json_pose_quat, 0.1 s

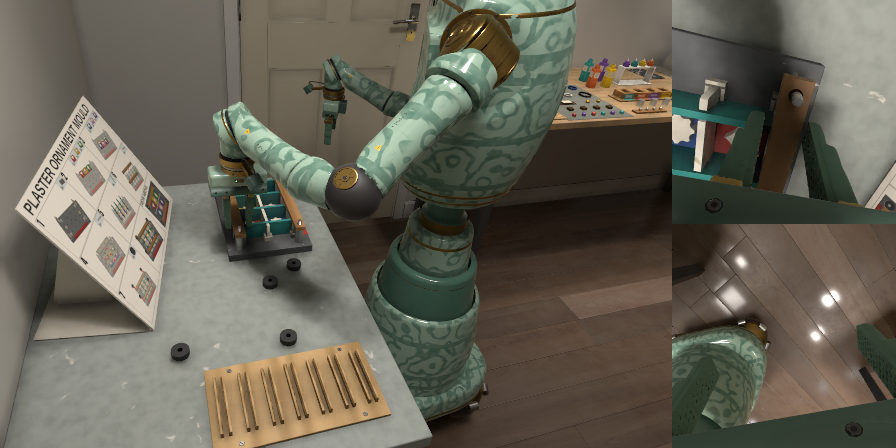R 355 -384 -9, 0 0 -100, 0 -100 0, 110. L 464 277 72, 0 5 -100, 90 43 2, 32. Base. Camera 201 1098 679, 6 -82 -58, -99 -13 8
{"right": {"position": [0.355, -0.384, -0.009], "rotation": [0.000, -1.000, 0.000, 0.000], "gripper": 0.110}, "left": {"position": [0.464, 0.277, 0.072], "rotation": [0.013, -0.532, -0.846, -0.021], "gripper": 0.032}, "base": [0.000, 0.000, 0.000]}

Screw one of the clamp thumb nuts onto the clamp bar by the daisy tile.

{"left": {"position": [0.465, 0.277, 0.076]}}
